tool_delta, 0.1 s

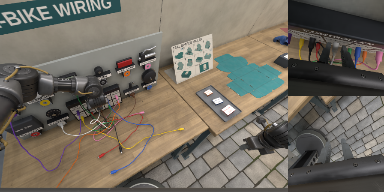R 489 642 196, -1 100 10, 99 0 10, 28. L -287 674 468, -29 84 46, 88 5 48, 28. Base. Head 0 52. Camera 1595, 0 78 62, 100 0 0

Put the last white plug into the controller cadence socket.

R500500500 L499501499500500500501 B500500500
